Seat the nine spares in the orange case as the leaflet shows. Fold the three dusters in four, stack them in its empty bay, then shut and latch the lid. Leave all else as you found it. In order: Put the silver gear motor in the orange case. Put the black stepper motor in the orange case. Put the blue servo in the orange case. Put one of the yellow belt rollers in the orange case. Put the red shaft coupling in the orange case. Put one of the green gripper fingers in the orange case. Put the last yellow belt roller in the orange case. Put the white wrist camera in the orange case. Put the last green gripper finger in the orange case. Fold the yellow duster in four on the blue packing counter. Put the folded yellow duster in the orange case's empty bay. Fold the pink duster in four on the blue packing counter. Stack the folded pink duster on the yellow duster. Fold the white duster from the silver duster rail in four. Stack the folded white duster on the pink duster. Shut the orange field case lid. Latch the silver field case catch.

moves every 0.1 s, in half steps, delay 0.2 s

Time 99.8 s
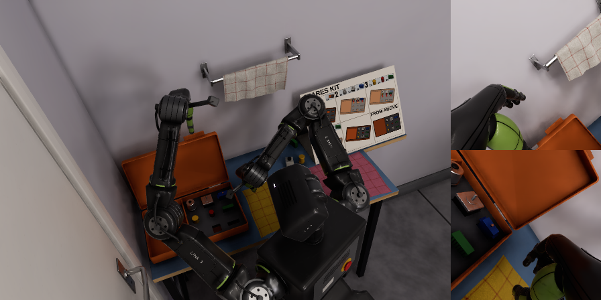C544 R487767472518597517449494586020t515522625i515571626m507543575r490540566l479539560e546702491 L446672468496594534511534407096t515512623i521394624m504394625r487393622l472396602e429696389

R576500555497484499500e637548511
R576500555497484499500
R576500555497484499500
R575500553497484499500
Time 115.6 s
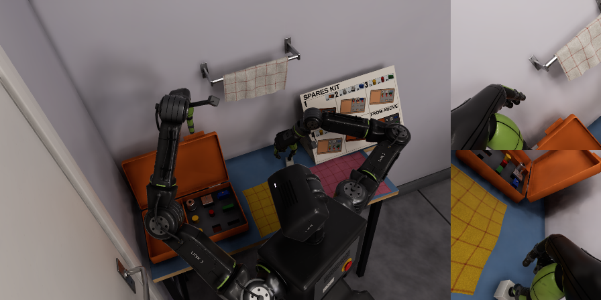C544 R523771508498599517400499497018t515524624i516570625m506544574r490540566l479539560e616741484 L446672468496594534511534407096t515512623i521394624m504394625r487393622l472396602e429696389

R511504508
hold
hold
hold
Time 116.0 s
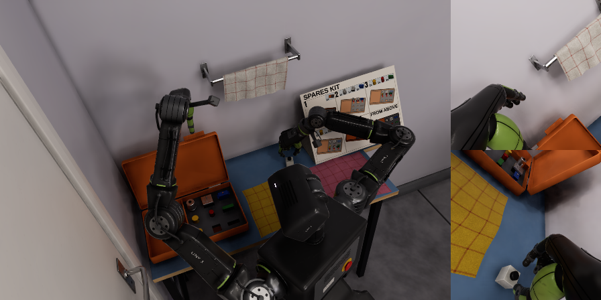C544 R527773512498599517400499497018t515524624i516570625m506544574r490540566l479539560e619742482 L446672468496594534511534407096t515512623i521394624m504394625r487393622l472396602e429696389

hold
R496498497
hold
R496498497
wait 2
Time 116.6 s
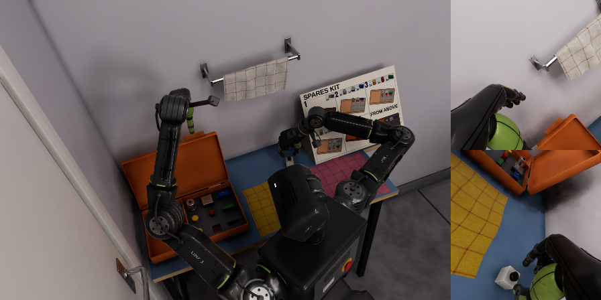C544 R526773511499599517400499497018t515524624i516570625m506544574r490540566l479539560e619742482 L446672468496594534511534407096t515512623i521394624m504394625r487393622l472396602e429696389

hold
R501500497t500493500i500506500
R501504497
R501510497499500498500
R500514496i499501500
R500516496
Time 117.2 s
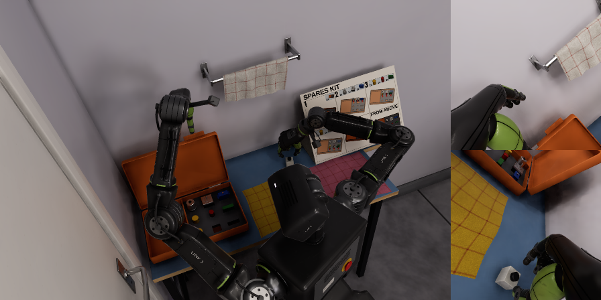C544 R526774511499599517400499497025t515519624i516575625m506544574r490540566l479539560e619742482 L446672468496594534511534407096t515512623i521394624m504394625r487393622l472396602e429696389

R501514497
R501514497
R501516497
R499514498
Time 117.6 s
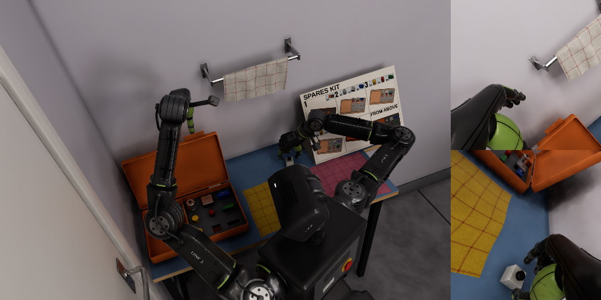C544 R526778511499599516400500497028t515517624i515576625m506544574r490540566l479539560e619742481 L446672468496594534511534407096t515512623i521394624m504394625r487393622l472396602e429696389

R499508498
R499502498
hold
hold
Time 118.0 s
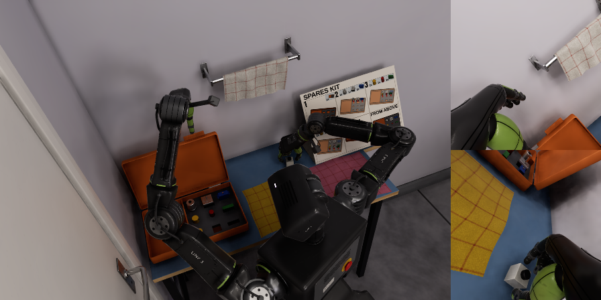C544 R526781511499599516400500497028t515517624i515576625m506544574r490540566l479539560e620743481 L446672468496594534511534407096t515512623i521394624m504394625r487393622l472396602e429696389

Rt500505500i500495500
hold
Ri500495500
Rt500503500i500495500
Rt500503500i500495500
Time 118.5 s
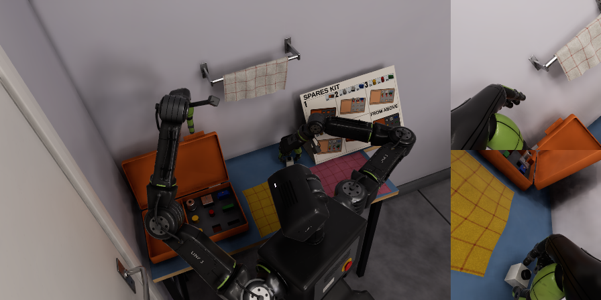C544 R526781511499599516400500497022t515521624i515572625m506544574r490540566l479539560e620743481 L446672468496594534511534407096t515512623i521394624m504394625r487393622l472396602e429696389

Ri500495500
Rt500503501i500495500
Ri500495500
Rt500501500i500497499
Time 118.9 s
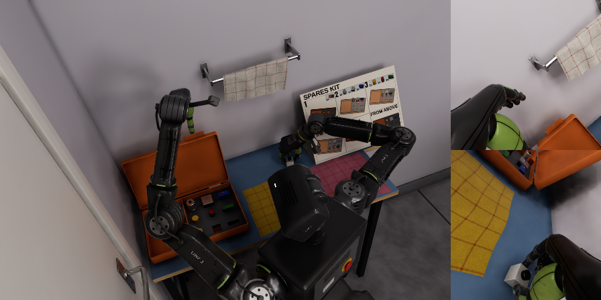C544 R526781511499599516400500497017t515524624i515567626m506544574r490540566l479539560e620743481 L446672468496594534511534407096t515512623i521394624m504394625r487393622l472396602e429696389

Rt500506498i501493498m500500499r500500499l500501498
Rt501511497i502489497m500500497r500500497l500500497
Rt501513497i502488497l501500497
Rt501513497i502487497m500500497r500500497l501500497
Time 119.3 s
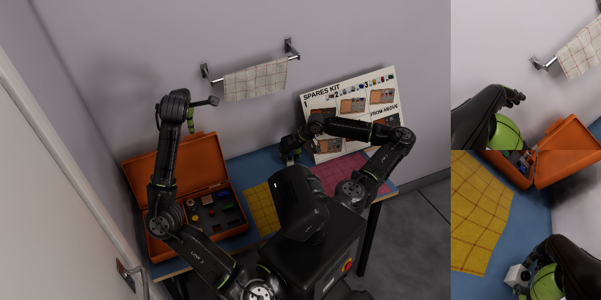C544 R526781511499599516400500497015t515524624i515565625m506544573r490540565l479539559e620743481 L446672468496594534511534407096t515512623i521394624m504394625r487393622l472396602e429696389

R499494498t501513497m500500497r500500497
R496488497m500500497r500500497l500500498
R491480495m500500497r500500497l500500498
R487470491503502501500
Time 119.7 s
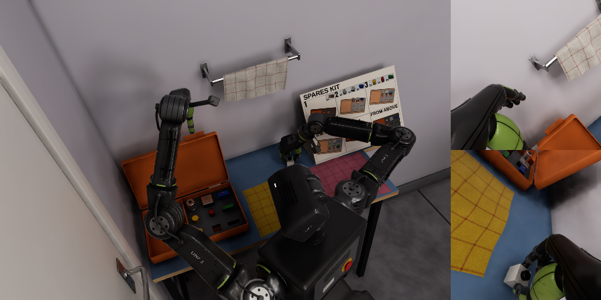C544 R526781511499599516400500497015t515525624i516565626m506544569r490540561l479539555e620743481 L446672468496594534511534407096t515512623i521394624m504394625r487393622l472396602e429696389

R475462481m500500497r500501497l500501498
R459454464
R446454450m500500497l500501498
R439456440500498500500m500501498r499501499e455480536
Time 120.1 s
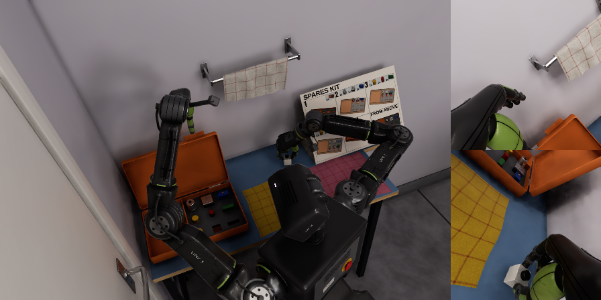C544 R522774508499598517400499498015t515525624i516565626m506544566r491541558l479540553e618742483 L446672468496594534511534407096t515512623i521394624m504394625r487393622l472396602e429696389

R438468434500494500500e452476535
R438480429500492500500
R439490425500490500500m500500499r500501499l500501499
R437492426501490502500
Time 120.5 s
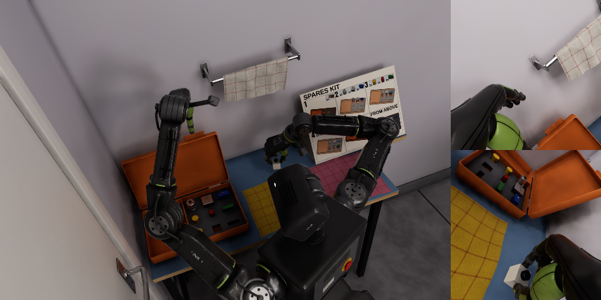C544 R510767495499598518400500496015t515525624i516565626m506545563r490542557l478541551e608738491 L446672468496594534511534407096t515512623i521394624m504394625r487393622l472396602e429696389

R437494426501490502500
R436494424500488500500
R436492424502488499500e411468526
R437492426502490499500e408468521
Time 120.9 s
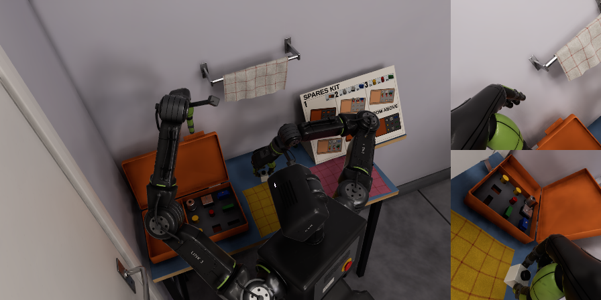C544 R496765480498598518401500488015t515525624i516565626m506545563r490542556l478542551e593734498 L446672468496594534511534407096t515512623i521394624m504394625r487393622l472396602e429696389

R437494426500490500500e402470513
R435496427498490501500
R433496427501492502500
R434498429501492502500
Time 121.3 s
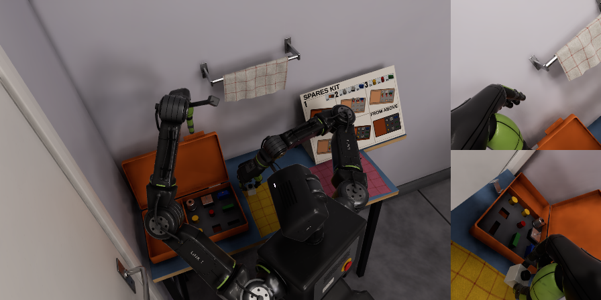C544 R483765464497598518402501480015t515525624i516565626m506545563r490542556l478542551e572728503 L446672468496594534511534407096t515512623i521394624m504394625r487393622l472396602e429696389

R432500430499492503500
R431500433498494501500e401482478
R431504437500494500500e408482472
R431508446501494502500t502513497i501488496r500501500
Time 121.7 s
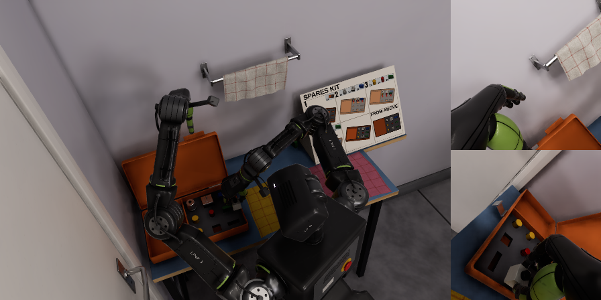C544 R468765449496598518403501475015t515525624i516565626m506545563r490542556l478542551e550724501 L446672468496594534511534407096t515512623i521394624m504394625r487393622l472396602e429696389

R437514459
R443520473
R460526485
R481530493
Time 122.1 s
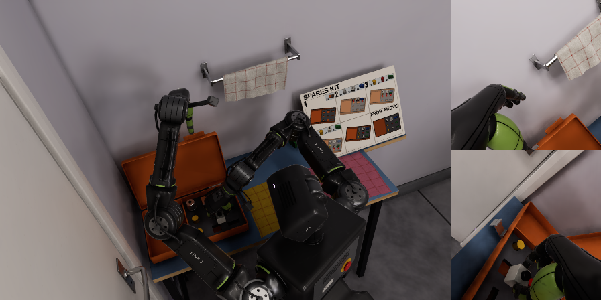C544 R453767439496598518404501472015t516525624i515565625m506545563r490543556l478542551e531722495 L446672467496594534511534407096t515512623i521394624m504394625r487393622l472396602e429696389

R495526498
R499520498
R501512497
hold
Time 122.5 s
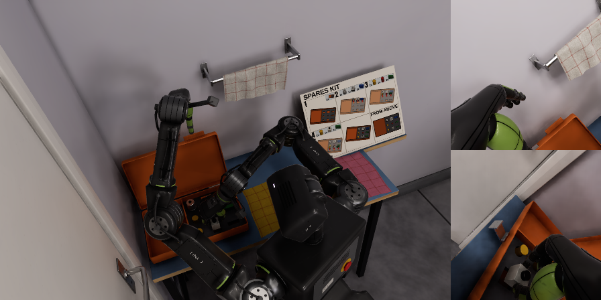C544 R449774438495598518404501472015t516525624i515565625m506545563r490543556l478542551e526725493 L446672468496594534511534407096t515512623i521394624m504394625r487393622l472396602e429696389

R502500499
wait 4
R504498500
hold
hold
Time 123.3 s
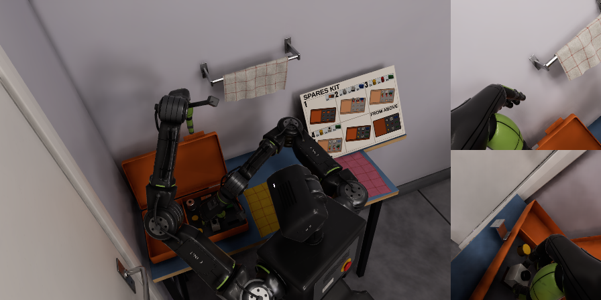C544 R449775438495598518404500472015t516525624i515565625m506545563r490543556l478542551e525727493 L446672468496594534511534407096t515512623i521394624m504394625r487393622l472396602e429696389

hold
R501500497500498500500
R503500496500496500500
R503502496500494500500
R502504499
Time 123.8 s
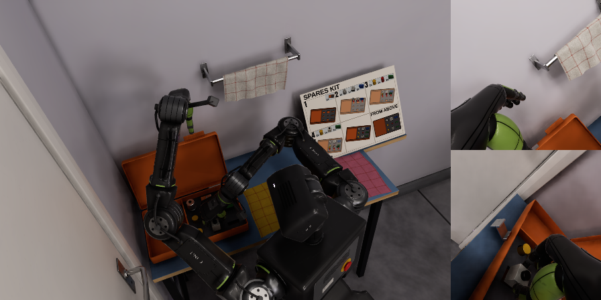C544 R449775438495598518404500472015t516525624i515565625m506545563r490543556l478542551e526727493 L446672467496594534511534407096t515512623i521394624m504394625r487393622l472396602e429696389

R502504499
R502502499
R502504499
R502508499t500513497
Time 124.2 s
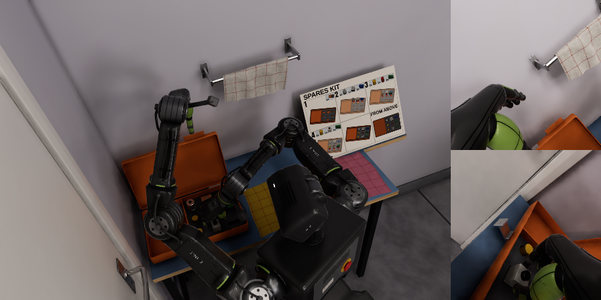C544 R449776438495598518405500469015t516525624i515565625m506545563r490543556l478542551e526728494 L446672468496594534511534407096t515512623i521394624m504394625r487393622l472396602e429696389

R501510497
R501510497
R502508499
R502504499
